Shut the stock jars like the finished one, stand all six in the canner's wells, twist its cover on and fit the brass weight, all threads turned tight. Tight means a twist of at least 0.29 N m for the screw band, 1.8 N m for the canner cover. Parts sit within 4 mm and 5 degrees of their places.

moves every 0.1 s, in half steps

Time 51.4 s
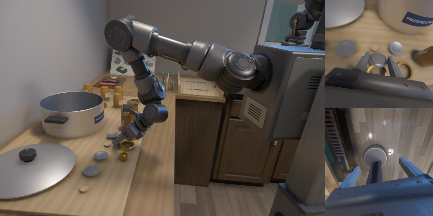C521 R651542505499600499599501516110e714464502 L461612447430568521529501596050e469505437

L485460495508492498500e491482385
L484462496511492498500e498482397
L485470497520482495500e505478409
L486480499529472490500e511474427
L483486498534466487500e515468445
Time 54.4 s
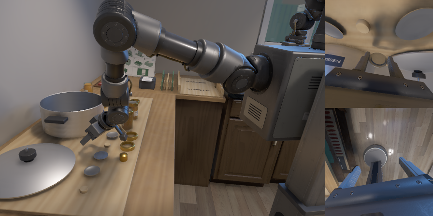C521 R651542505499600499599501516110e715464502 L432611441438573527461500408050e472500394

L501526502
L502516499500500500516
hold
hold
L500500500
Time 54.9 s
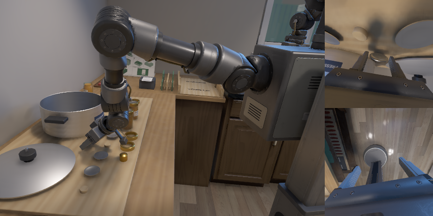C521 R651542505499600499599501516110e715464502 L432615441437573527461500408065e470504395

hold
hold
L500498500500500500506
L500486500
L501472502499500498500
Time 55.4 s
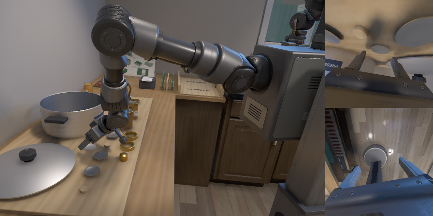C521 R651542505500600499599501516110e715464502 L432614441437573526461500408072e471503395

L503460501495500487500
L503456501489500474500
L503470498482500462500
L505488497480500454500
L505500497478500450500
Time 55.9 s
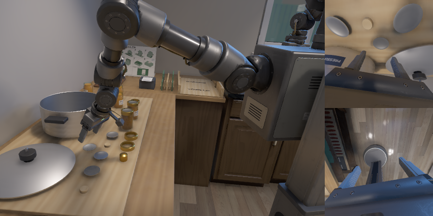C521 R651542505499600500599501516110e715464502 L433607441458589518461500408072e474492396

L504502495478500450500
L507504496479500452500
L508502498481500455500
L506502499486500464500
L504500500491500477500
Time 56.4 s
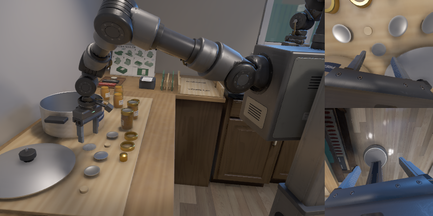C521 R651542505499600500599501516110e715464502 L434607440497600501461500408072e471496404

L504500500496500489500
hold
L502500499
hold
L500502500
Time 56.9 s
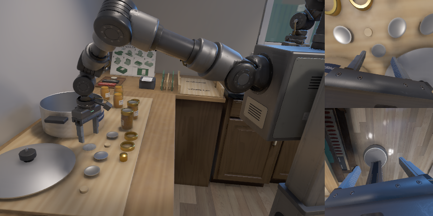C521 R651542505499600499599501516110e715464502 L435607440500600500461500408072e470498406

L498516501
L498532501e492520509
L498546501
L500552500
L500540500
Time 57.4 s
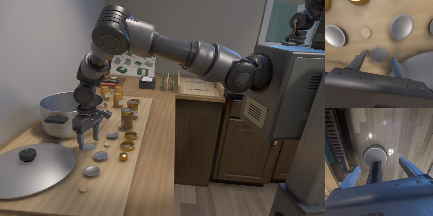C521 R651542505499600499599501516110e715464502 L434617440501600500461500408072e468504407

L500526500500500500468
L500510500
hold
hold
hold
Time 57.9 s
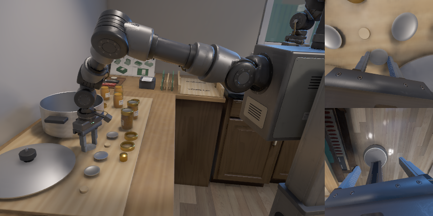C521 R651542505499600499599501516110e715464502 L434619440501600500461500408050e467506408

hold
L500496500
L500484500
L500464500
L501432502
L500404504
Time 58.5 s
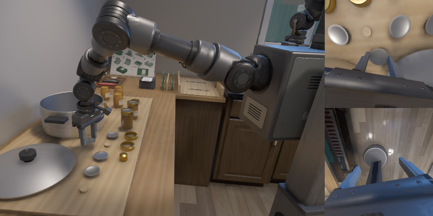C521 R651542505500600499599501516110e715464502 L434609441500600500461500408051e469501407

L501392513e529426502
L499392526500502500500e527432514
L496408541e521448527
L493420560500504500500
L491438579500504500500
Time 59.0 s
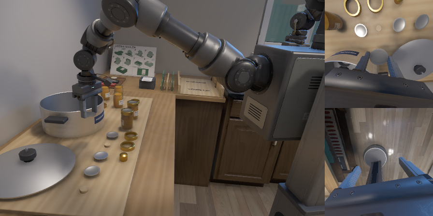C521 R651542505499600500599501516110e715464502 L434587449500600500459500409050e475485411

L487448598500506500500
L486464612500506500500
L485474626500508500500e509502620
L484484632500508500500e515512630
L484488632500508500500e521522629
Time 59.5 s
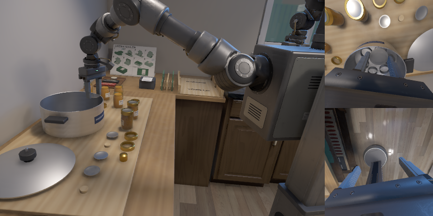C521 R651542505499600500599501516110e715463502 L430577478500600499454499411050e477485438

L486492624503508501500e521534620
L486492612503506501500e525538606
L490494582501504502500
L493496552501504502500
L497498523
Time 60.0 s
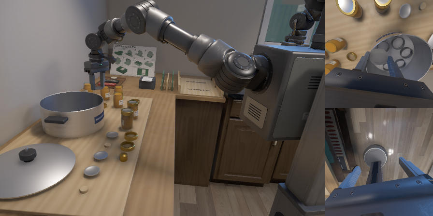C521 R651542505499600499599501516110e715464502 L427576504500600499449499414050e483493462

L499498505
L499498498
hold
hold
hold
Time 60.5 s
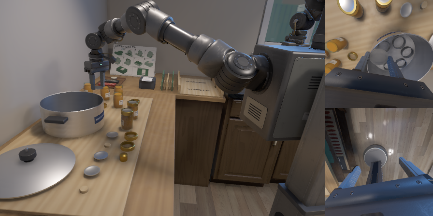C521 R651542505499600499599501516110e715464502 L427576504500600500449500414050e483494463

B502500500
B509500501
B520500502
B531500504
B541501507
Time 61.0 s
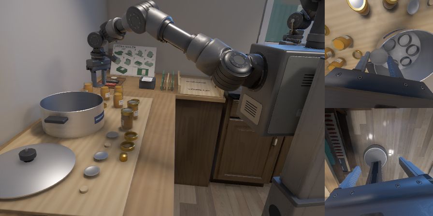C521 R651541513499600500599501515110e714464509 L427575514500600500449500414050e482493471

B550501508
B557501507
B564501506
B568501506
B570501505
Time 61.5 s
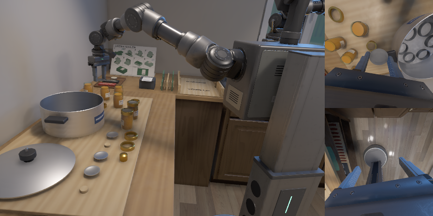C521 R644541545499600500599501517110e708464540 L420576542500600500450500413050e476493499

B571501505
B569501505
B567501503
B561501502
B555501502
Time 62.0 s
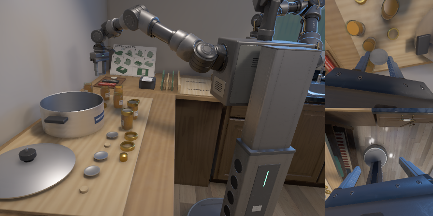C521 R636542578500600499598501519110e700464576 L413576571500600499451500413050e469494531

B548501501
B539501500
B530501500
B518501499
hold
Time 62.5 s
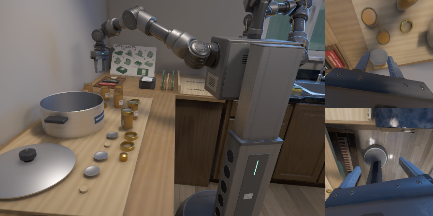C521 R632542597500600499598501519110e696464595 L408576588500600499452499412050e465494548

hold
hold
hold
hold
hold
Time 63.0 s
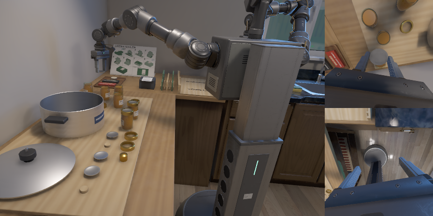C521 R633542596499600500598501519110e696464595 L409576588500600500452500412050e466493549

L501518495 B500500500
L503532485
L502542480
L501540486
L499528491
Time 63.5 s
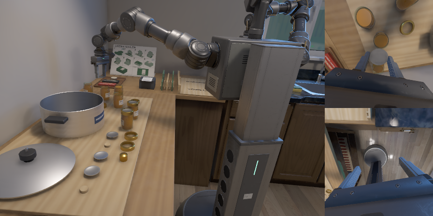C521 R632542596499600500598501519110e696464595 L409585585500600500452500412050e463496546

L501510497
hold
hold
hold
hold
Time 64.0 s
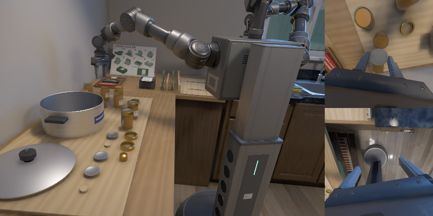C521 R633542596499600499598501519110e696464595 L409585585500600500452500412050e463496546

L514510492
L529522486
L533538481502500499500
L529548483
L516544488
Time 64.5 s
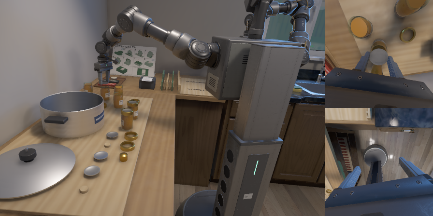C521 R633542596499600499598501519110e696464595 L416593581500600500452500412050e460496540

L506530499499500498510
L501516502499500498508
hold
L502498499
L501496497
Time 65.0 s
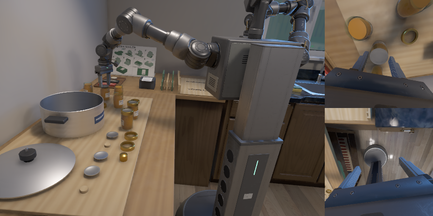C521 R633542596499600499598501519110e696464595 L416596581501600500452500412058e459498540

L501484497
L499472498500500500520
L500464488
L498462469
L497462435500502500500
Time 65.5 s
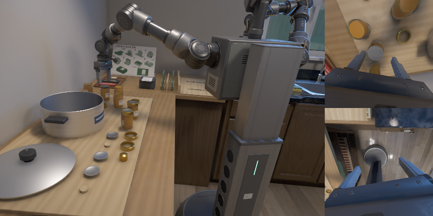C521 R633542596499600499598501519110e696464595 L415589577501600500452500412078e460493536

L495464404e495460415
L495472380500504500500e495462396
L500478368e498466385
L508484366e503472385
L513486367498504501500e512472389
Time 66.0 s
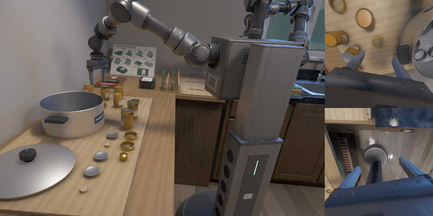C521 R632542596499600499598501519110e696464595 L416582545501600501450501414078e459484509

L519488366e521472393
L524488366497504499500e530470397
L530490365e539468403
L537492365499502498500e546466411
L545492370500504500500
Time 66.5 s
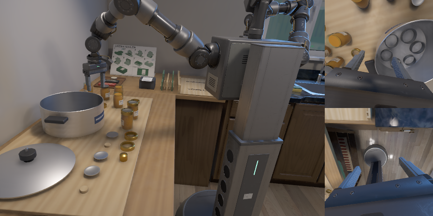C521 R632542596499600499598501519110e696464595 L422580514501600500447501415078e467477483

L550494374
L558496376498504501500
L563498378
L567500385499502498500
L569504393499502498500
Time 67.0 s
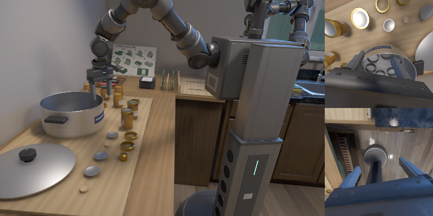C521 R633542596499600499598501519110e696464595 L437580483500600500445500417078e483470462

L556506421
L538506450e531490477
L524504470497502499500
L522506474
L522508474500502500500e500466544
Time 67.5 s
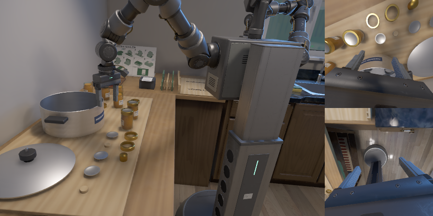C521 R632542596500600499598501519110e696464595 L447581469501600499443500418078e492468455

L524504470e489448585
L530502464e493460567
L551516448500502500500e502484524
L572532426e503498498
L579546417500502500500e488512495
